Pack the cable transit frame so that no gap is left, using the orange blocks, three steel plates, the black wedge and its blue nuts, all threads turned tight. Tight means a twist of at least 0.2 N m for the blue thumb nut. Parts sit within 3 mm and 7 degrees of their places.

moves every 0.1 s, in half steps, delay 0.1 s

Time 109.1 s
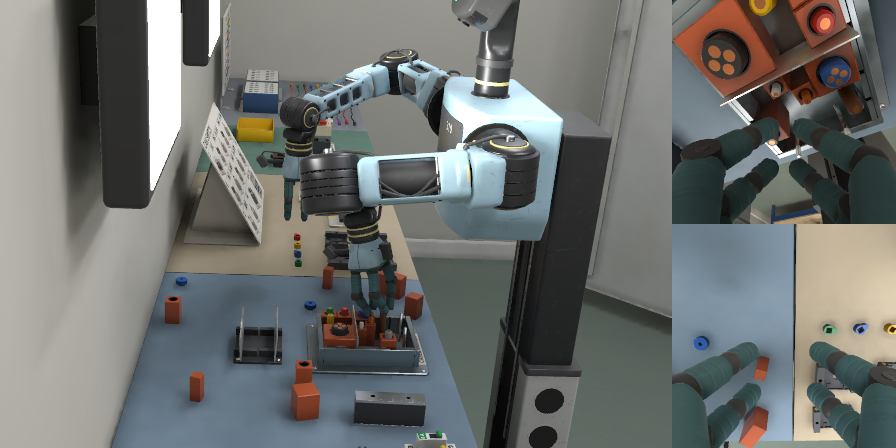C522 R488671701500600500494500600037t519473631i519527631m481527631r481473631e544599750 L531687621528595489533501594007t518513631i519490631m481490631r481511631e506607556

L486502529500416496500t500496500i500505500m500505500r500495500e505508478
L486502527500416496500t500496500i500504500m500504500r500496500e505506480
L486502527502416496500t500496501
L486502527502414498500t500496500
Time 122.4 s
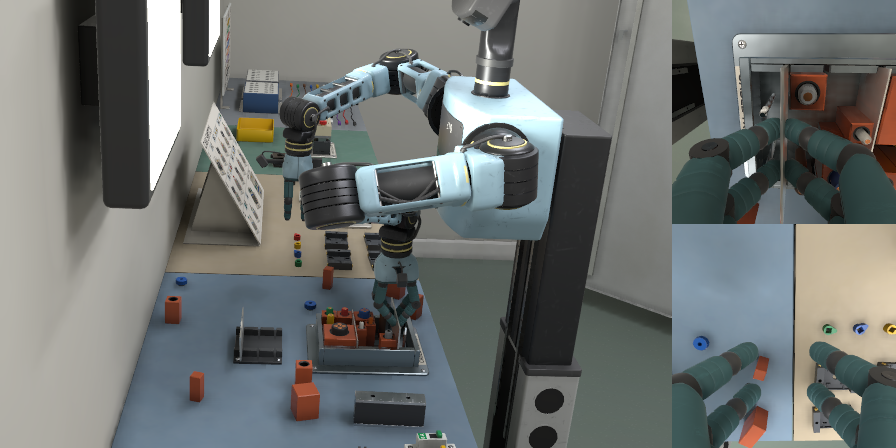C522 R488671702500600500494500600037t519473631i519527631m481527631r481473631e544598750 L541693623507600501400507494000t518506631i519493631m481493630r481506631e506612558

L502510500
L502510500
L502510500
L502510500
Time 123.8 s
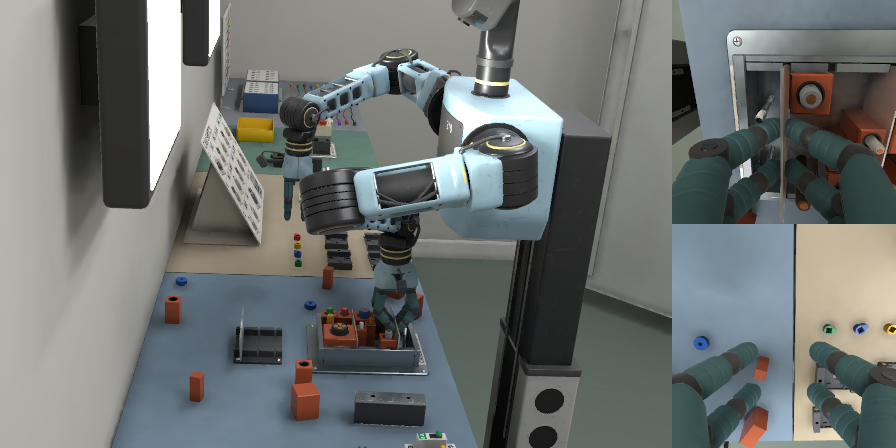C522 R488671702500600500494500600037t519473631i519527631m481527631r481473631e544598750 L541697624507600500400507494000t518507631i519492631m481492631r481507631e507614560

Lt500506500i500494500m500494500r500506500
Li500494499m500496500
Lm500499500r500503500
hold
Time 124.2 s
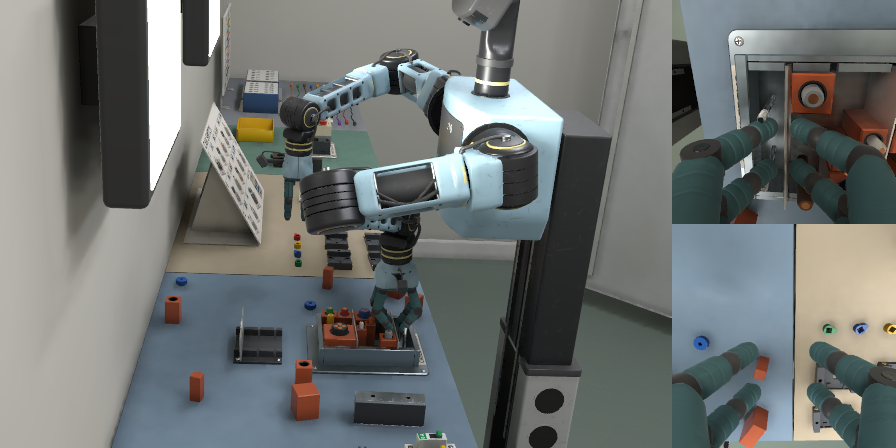C522 R488671702500600500494500600037t519473631i519527631m481527631r481473631e544598750 L541697624507600500400507494010t518513631i519487631m481486631r481513631e507614560

L502496498i500498500
L502478498e496480502
L498458496t500502500i500497501m500497501r500502500e496470498
L478444493i500497501
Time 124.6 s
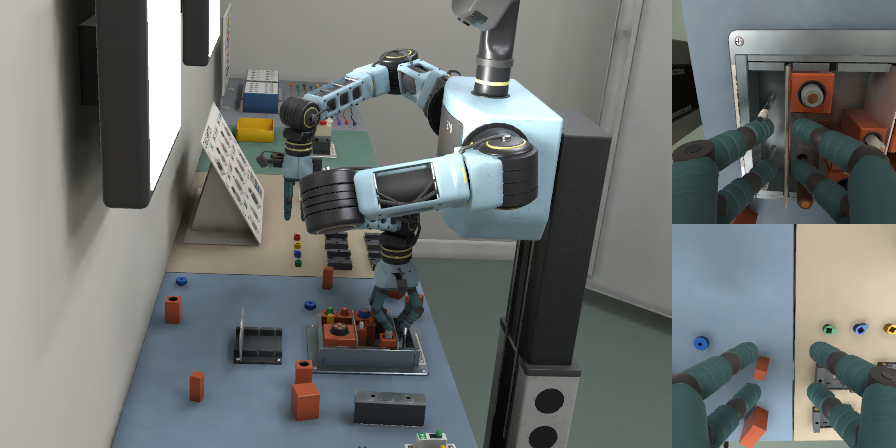C522 R488671702500600500494500600037t519473631i519527631m481527631r481473631e544598750 L541696624507600500400507494013t518514631i519485630m481487631r481514631e506614560

L453444487498500502500
L415462481i500501500m500499500
L383484475500500504500
L364500469500500504500
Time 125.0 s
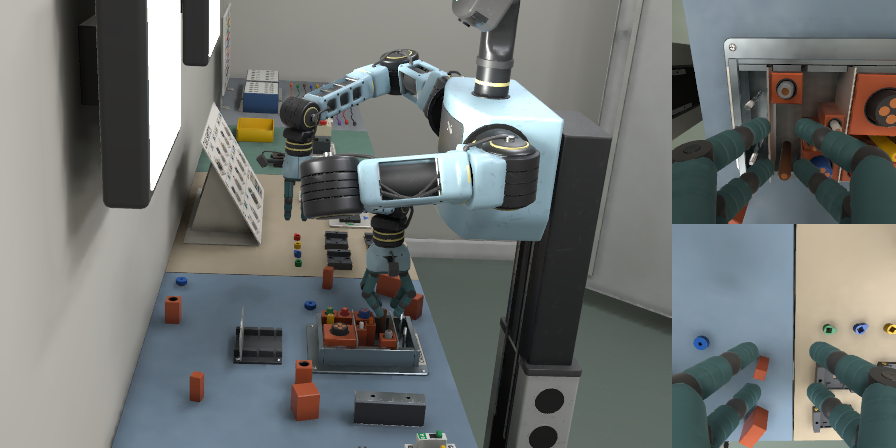C522 R488670702500600500494500600037t519473631i519527631m481527631r481473631e544599750 L534688623506600499400506494017t518516631i519482631m481484631r481516631e506607556

L356504467500500506500
L352506467500500506500
L352506469502500506500
L354506469502500506500e503494490
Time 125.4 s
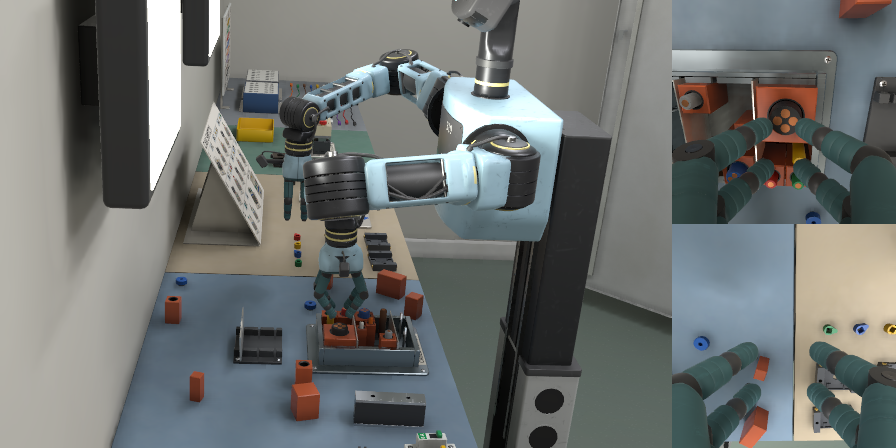C522 R488671701500600500494500600037t519473631i519527631m481527631r481473631e544599750 L510688618505600499400505494016t518516631i519484631m481484631r481516631e508604547

L354506467
L354506467500500508500
L360506469
L383506475
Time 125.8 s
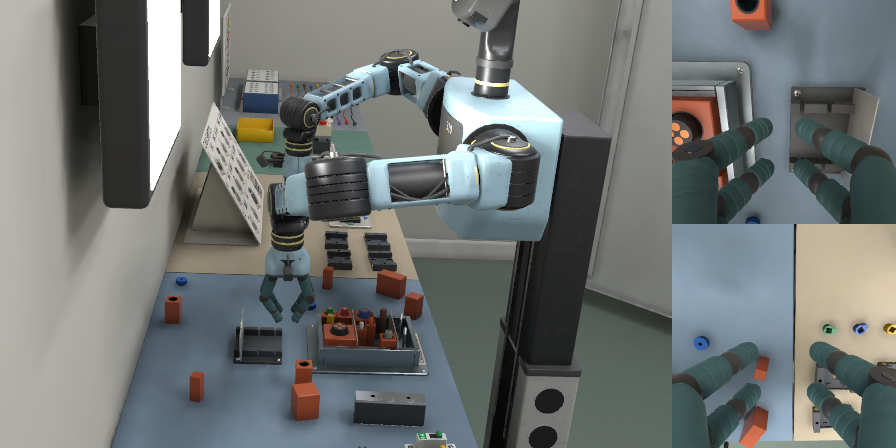C522 R488671702500600500494500600037t519473631i519527631m481527631r481473631e544599750 L485689613503600500400503494016t518516631i519484631m481484631r481516631e508604546

L413504481500500506500
L451502487
L478500493
hold
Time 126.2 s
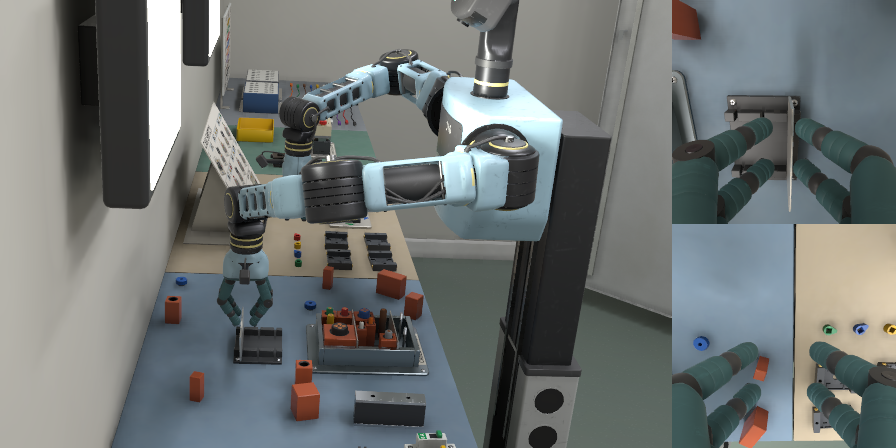C522 R487671702500600500494500600037t519473631i519527631m481527631r481473631e545599750 L468690609501600499400501494016t518516631i519484631m481484631r481516631e507606550

hold
hold
L502514498
L502530498502500500500
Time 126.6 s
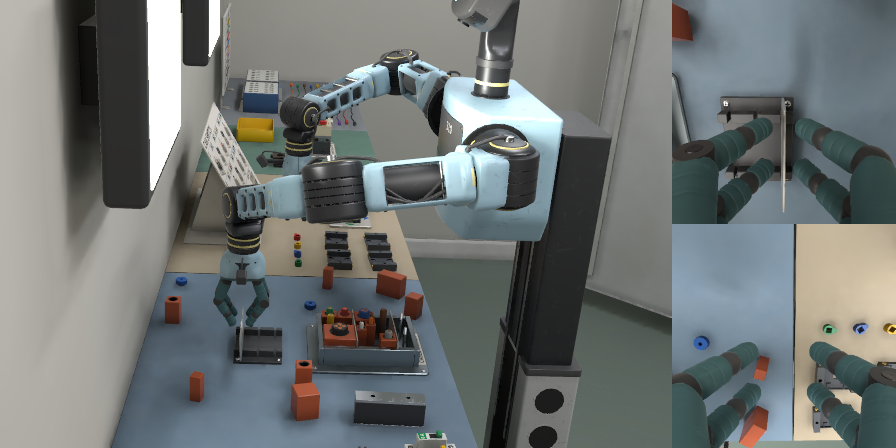C522 R488670702500600500494500600037t519473631i519527631m481527631r481473631e544599750 L467690609500600499400499494016t518516631i519484631m481484631r481516631e507607550

L504542496
L504546496
L504542496
L504536498t500495500i500505500m500505500r500494500
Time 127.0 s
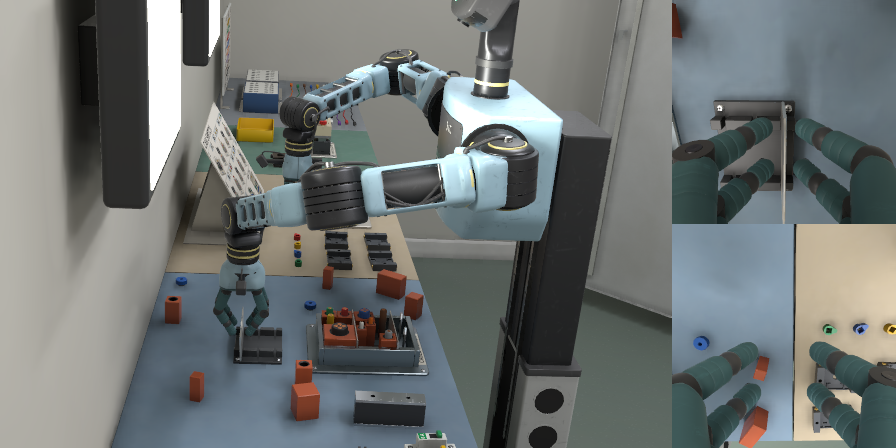C522 R488671702500600500494500600037t519473631i519527631m481527631r481473631e544599750 L468696609500600500400500494016t518516631i519484631m481484631r481516631e507610551

L504522498
L502510498500500500500t500495500i500505500m500505500
Lt500495500i500505500m500505500r500494500
Lt500495500i500505500m500505500r500494500
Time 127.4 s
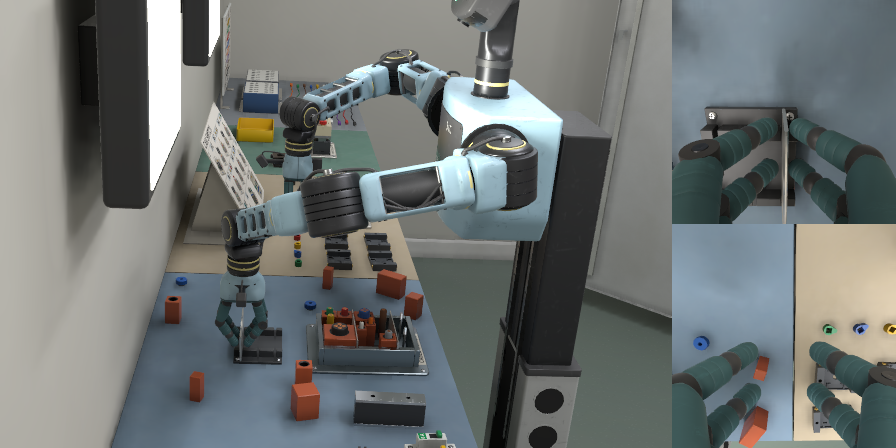C522 R488671702500600500494500600037t519473631i519527631m481527631r481473631e544599750 L468701609500600500400500494007t518511631i519488631m481489631r481511631e508612552

Lt500495500i500505500m500505500r500494500
L502496498t500495500i500505500m500501500r500499500
L502476498t500493496i500511495m500512494r500488494
L502452498t500486492i500522487m500523486r500477486
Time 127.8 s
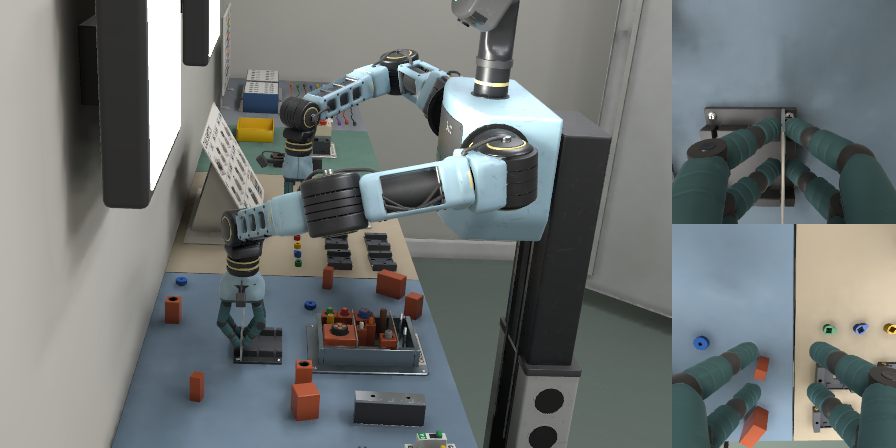C522 R488671702500600500494500600037t519473631i519527631m481527631r481473631e544599750 L468701609500600500400500494000t518507632i519491632m481491632r481508632e508612552

L506422498t500480487i500531479m500532479r500469478
L514404499t500481488i500529480m500530480r500470479
L542408501t500482489r500471480
L574422503
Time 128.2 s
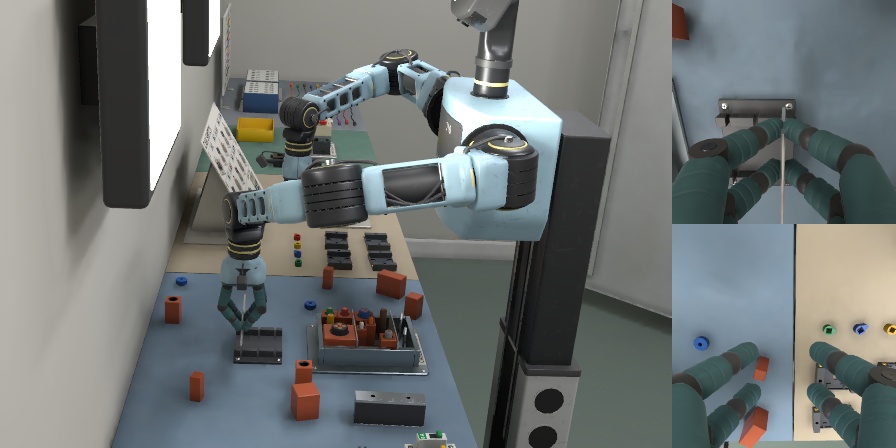C522 R488671702500600500494500600037t519473631i519527631m481527631r481473631e545599750 L469688609500600500400500494000t518506630i519493631m481493631r481506631e508604547

L612450505i500528481e512462463
L638474507e514470463
L654492508e512482471
L660498508e509492479
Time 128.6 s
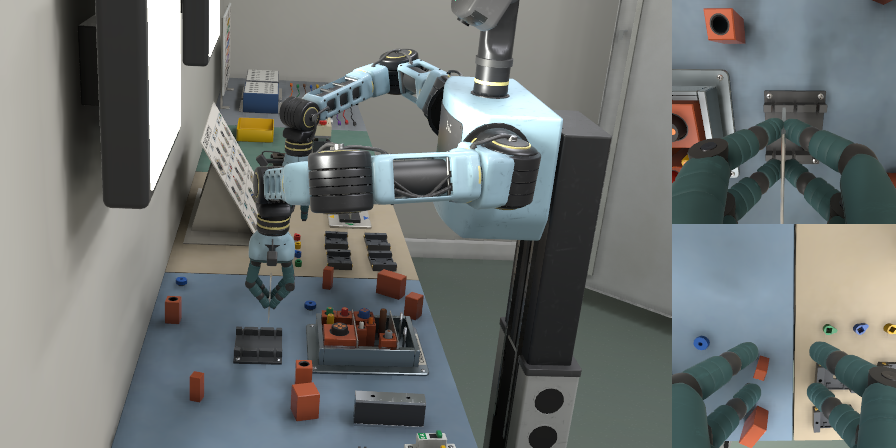C522 R488671702500600500494500600037t519473631i519527631m481527631r481473631e544599750 L486680610499600500400499494000t518506630i519493631m481493631r481506631e510599541

Re498494498 L660500508e503494490
L660500508e498496504
Re496494500 L660500508
L654502508
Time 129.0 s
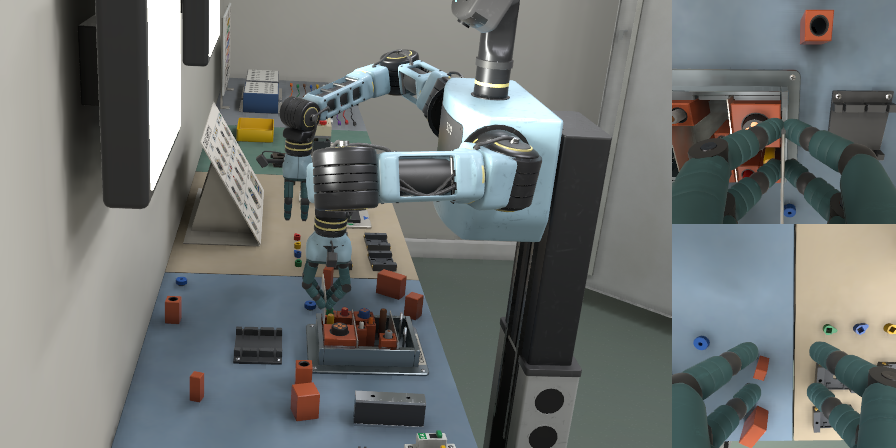C522 R488670702500600500494500600037t519473631i519527631m481527631r481473631e544598750 L509680612499600500400499494000t518506630i519493631m481493631r481506631e511598540

L624506506
L588510503
L548510501
hold
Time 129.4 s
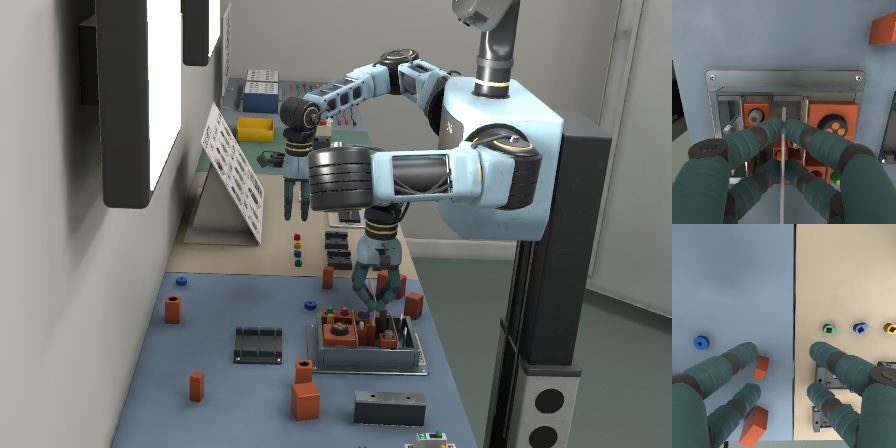C522 R488671702500600500494500600037t519473631i519527631m481527631r481473631e544599750 L531681613499600500400499494000t518506630i519493631m481493631r481506631e509600545

L508502499
hold
hold
hold
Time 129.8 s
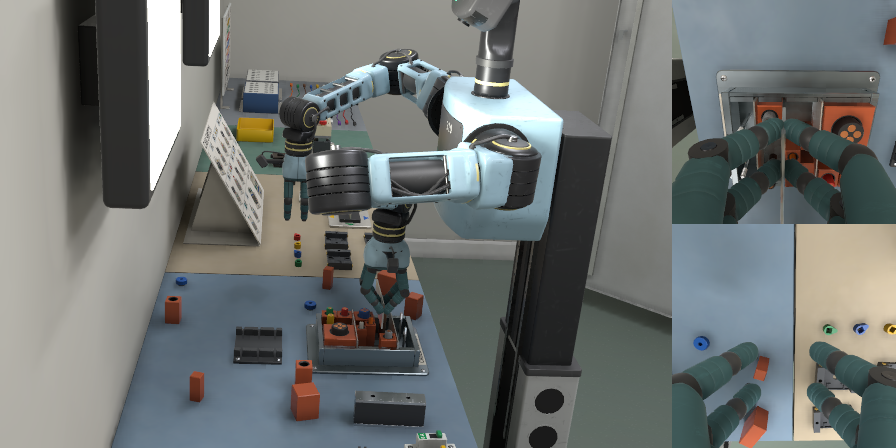C522 R488671701500600500494500600037t519473631i519527631m481527631r481473631e544599750 L533682613500600500400500494000t518506630i519493631m481493631r481506631e508601546

hold
L502502498496500500500
L502504498494498500500
L502508498
L502510498
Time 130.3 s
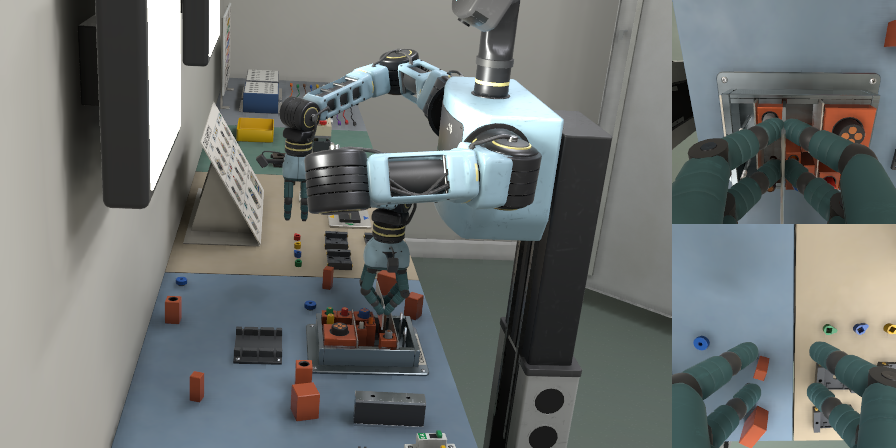C522 R488671701500600500494500600037t519473631i519527631m481527631r481473631e544599750 L533682613500600497400500493000t518506630i519493631m481493631r481506631e508602547

L502512498
L502512498502500502500
L502512498
L502512498
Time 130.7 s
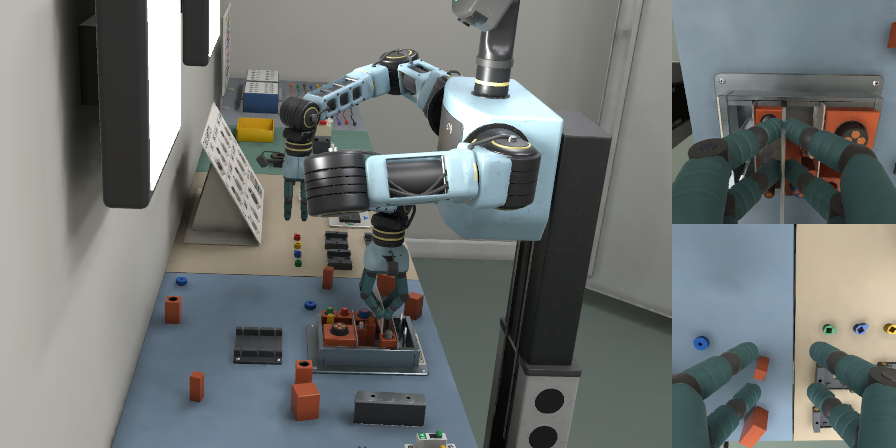C522 R488671702500600500494500600037t519473631i519527631m481527631r481473631e544599750 L533685613500600497400500493000t518506630i519493631m481493631r481506631e508603548

L502512498
L504512498
L504512498
L502512498
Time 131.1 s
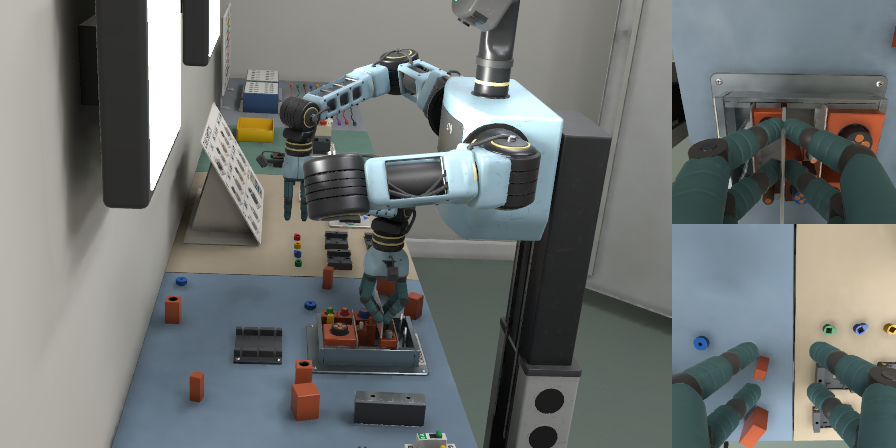C522 R488671702500600500494500600037t519473631i519527631m481527631r481473631e544599750 L533687613500600497400499493000t518506630i519493631m481493631r481506631e508604548

L502512498e500502506
L502512498
L502512498t500483491
L502510500
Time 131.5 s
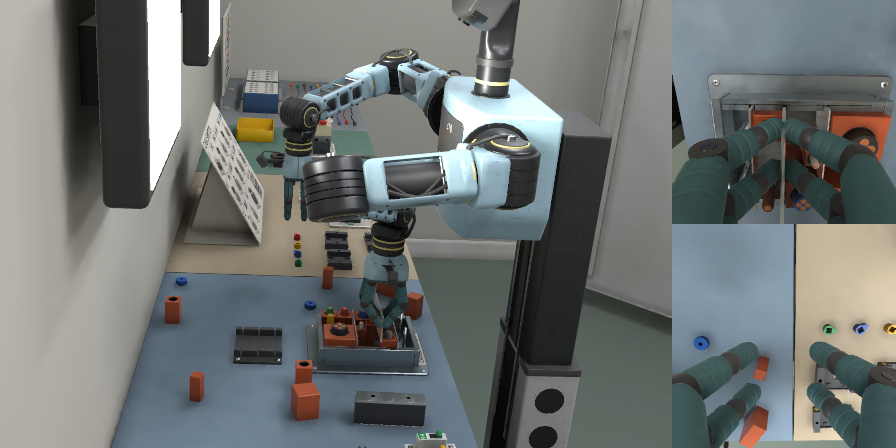C522 R488671702500600500494500600037t519473631i519527631m481527631r481473631e544598750 L533689613500600497400499493000t518506630i519493631m481493631r481506631e508605549

L502508506
L502506506502500500500
L502508502506500500500
L502508496508500500500
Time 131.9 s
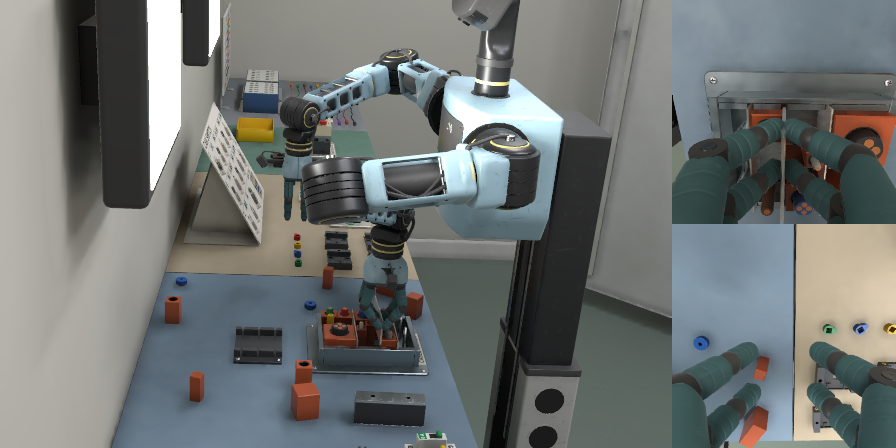C522 R488671702500600500494500600037t519473631i519527631m481527631r481473631e544598750 L533691614500600498400499493000t518506630i519493630m481493631r481506631e507606550

L504510494510500501500
L502510494508500500500
L504512494508500500500
L502510494
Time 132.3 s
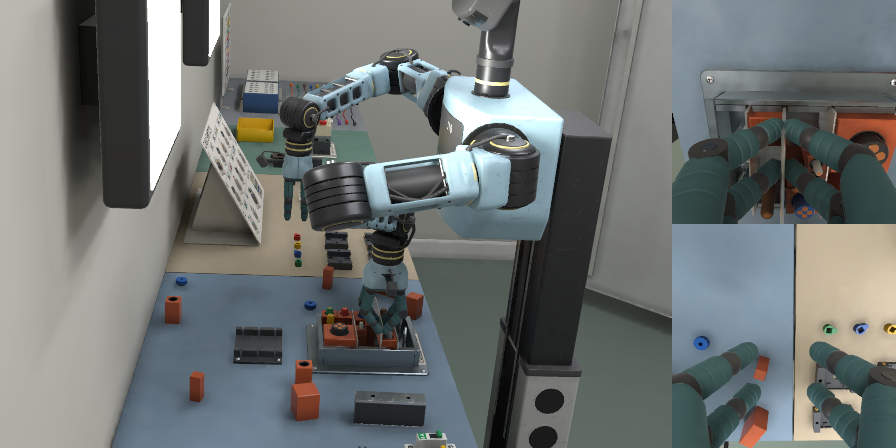C522 R488671702500600500494500600037t519473631i519527631m481527631r481473631e544598750 L533693613499600503400500493000t518506630i519493630m481493631r481506631e508608547

L502510494
L502510496
L502510498
L502510498
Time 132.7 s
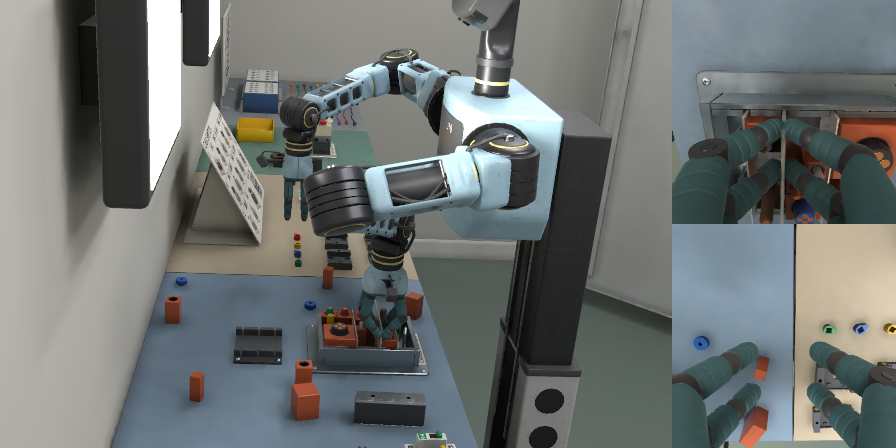C522 R488671702500600500494500600037t519473631i519527631m481527631r481473631e544598750 L533695613499600504400500493000t518506630i519493630m481493631r481506631e509608546

L502510498
L502510498
L502512498
L502498498
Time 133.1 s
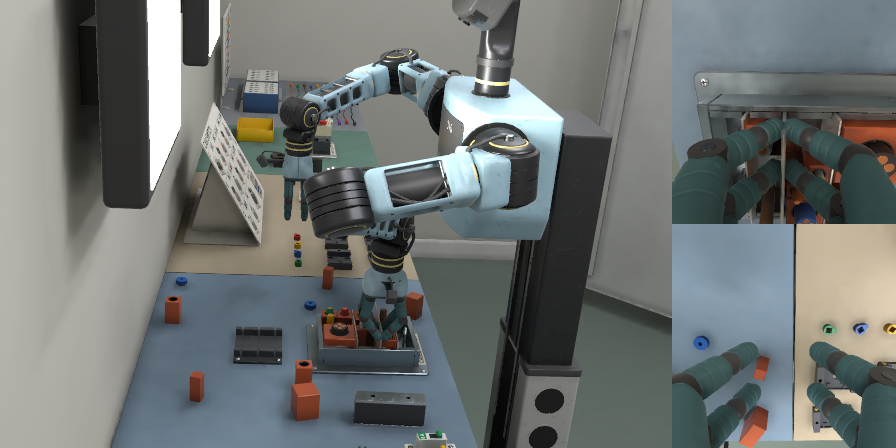C522 R488670702500600500494500600037t519473631i519527631m481527631r481473631e544598750 L533696613499600504400500493000t518506630i519494630m481493631r481506631e509609546

hold
hold
hold
hold
